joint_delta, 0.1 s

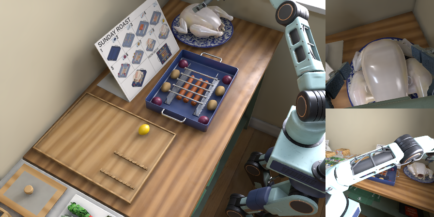R joints 58 67 36 38 0 50 -52, 690 -503 158, 69 0 -73, 1 -100 0, 138. Torso joints 352. Base. Camera 126 884 1148, 31 -55 -78, -87 -49 0

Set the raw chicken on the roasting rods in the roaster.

R500508500504500490495500
